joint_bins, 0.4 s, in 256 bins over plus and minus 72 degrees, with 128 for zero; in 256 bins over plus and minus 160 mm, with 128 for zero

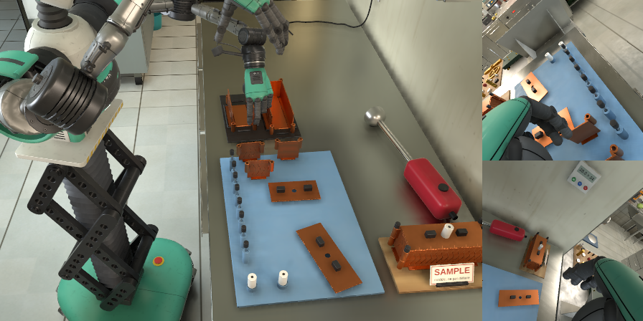R joints 123 34 -73 83 -96 103 -132, 479 -131 578, 0 0 -100, 100 0 0, 96, tips 15 -12 123, 21 106 124, 4 106 125, -13 107 122, -28 104 102. L joints 63 60 -65 107 96 -62 -32, 447 156 182, 0 1 -100, -32 95 1, 32, tips 15 -23 125, 24 -70 126, 7 -70 126, -10 -40 66, -22 -39 60. Torso joints 385. Base. Camera 596 -900 990, -12 72 -68, 98 18 1

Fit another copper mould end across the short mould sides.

128 128 128 128 128 128 128 255 128 128 128 128 128 128 128 128 128 128 128 128 128 128 128 121 126 121 124 124 139 122 85 128 128 128 128 128 128 128 128 128 128 128 128 128 128 128 129 128 128 128
